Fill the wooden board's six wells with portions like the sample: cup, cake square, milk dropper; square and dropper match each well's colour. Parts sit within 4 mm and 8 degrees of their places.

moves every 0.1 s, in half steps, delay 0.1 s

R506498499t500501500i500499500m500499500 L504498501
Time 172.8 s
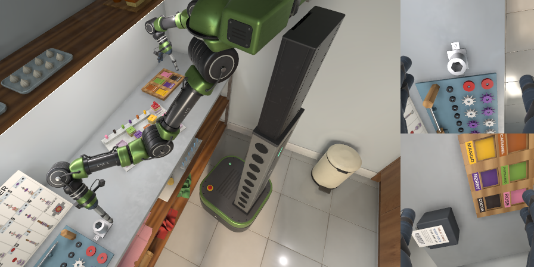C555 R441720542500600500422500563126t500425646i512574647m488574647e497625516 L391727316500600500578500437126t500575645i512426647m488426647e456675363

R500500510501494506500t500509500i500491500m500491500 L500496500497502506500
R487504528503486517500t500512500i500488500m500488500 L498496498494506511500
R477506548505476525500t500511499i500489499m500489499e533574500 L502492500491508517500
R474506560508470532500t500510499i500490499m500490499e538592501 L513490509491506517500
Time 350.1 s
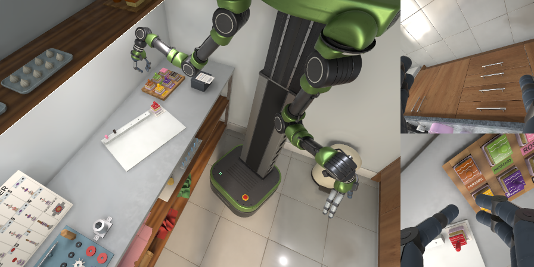C555 R400729538506600505585492552020t500481646i512518647m488518647e483694501 L634726321509590458583516553126t500575645i512426647m488426647e597707412

R452492367495500503500
R452496367
R452498367
R452498367497500504500
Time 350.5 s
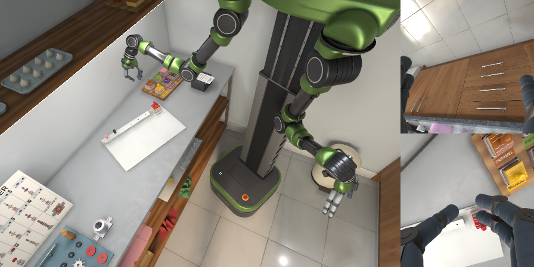C555 R391727515504600504585494552020t500481646i512518647m488518647e481695493 L634726321509590458583516553126t500575645i512426647m488426647e597707412

R450498368
R452498369497500504500
R452498369497500504500
R452498367497500504500
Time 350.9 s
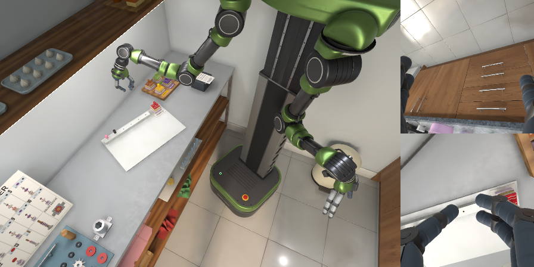C555 R382727492503600503585496552020t500481646i512518647m488518647e477694484 L634726321509590458583516553126t500575645i512426647m488426647e597707412

R452498367497500504500
R452498369497500504500
R453496373
R456498378
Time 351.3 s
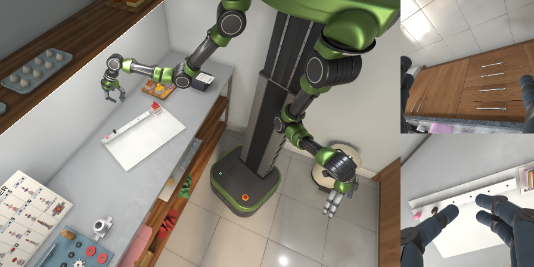C555 R373727469502600501585498552020t500481646i512518647m488518647e471690476 L634726321509590458583516553126t500575645i512426647m488426647e597707412

R462498391
R467498408
R475496430498500502500
R483496448
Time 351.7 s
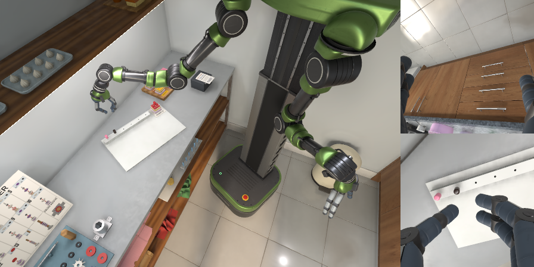C555 R365728450501600501585498552020t500481646i512518647m488518647e465685468 L634726321509590458583516553126t500575645i512426647m488426647e597707412

R491496470
hold
hold
hold
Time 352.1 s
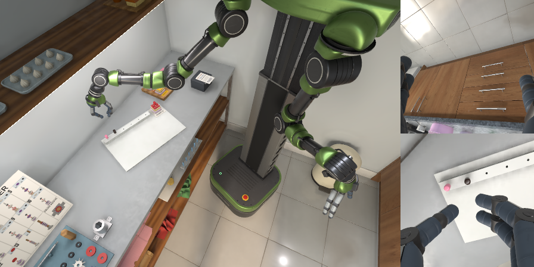C555 R363727443501600500585499552020t500481646i512518647m488518647e462682465 L634726321509590458583516553126t500575645i512426647m488426647e597707412

hold
hold
hold
R504498503
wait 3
